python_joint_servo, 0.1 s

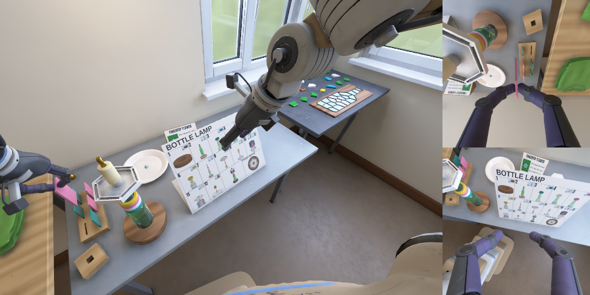R joints 136 33 -106 130 -65 11 -105, 380 -166 390, 38 17 -91, 42 -91 0, 46, tips 0 -31 146, 0 31 147. L joints 124 34 -116 113 -72 1 91, 451 269 315, 35 6 -93, -24 97 -3, 0, tips 0 9 145, 0 -7 146. Torso joints 505. Base. Head -20 45. Camera 98 -27 677, 66 -24 -71, -34 -94 0
right.servo_j([2.372, 0.576, -1.849, 2.263, -1.140, 0.185, -1.837])
right.gripper.move(0.046)
right.move_thumb(0.000, -0.031, 0.146)
right.move_index(0.000, 0.031, 0.147)
left.servo_j([2.158, 0.592, -2.031, 1.974, -1.248, 0.010, 1.580])
left.gripper.move(0.000)
left.move_thumb(0.000, 0.009, 0.145)
left.move_index(0.000, -0.007, 0.146)
torso.move(0.505)
base.move(0.000, 0.000, 0.000)
head.move(-0.348, 0.784)

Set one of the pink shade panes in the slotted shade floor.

right.move_index(0.000, 0.032, 0.146)
left.servo_j([2.322, 0.478, -2.031, 1.949, -1.248, 0.211, 1.648])
left.move_thumb(0.000, 0.000, 0.141)
left.move_index(0.000, 0.008, 0.138)
head.move(-0.345, 0.784)
